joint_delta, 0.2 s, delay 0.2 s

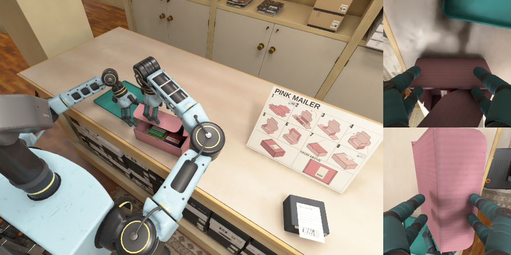R joints 102 13 -81 81 -88 100 68, 496 -1 1100, 15 0 -99, -99 -1 -15, 66, tips 18 -41 131, 19 41 131, -19 41 131, -19 -41 131. L joints 62 43 -53 90 -89 88 41, 521 144 979, 1 -48 -88, 100 1 0, 79, tips 18 48 131, 19 -48 131, -19 -48 131, -19 49 131. Torso joints 693. Base. Camera 9 -379 1701, 60 28 -75, 45 -89 2

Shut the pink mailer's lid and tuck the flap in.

R463538464607436440562501t500500500i500500500m500500500r500500500 L499495494496493500500501t500500500i500500500m500499500r500499500 B500500500
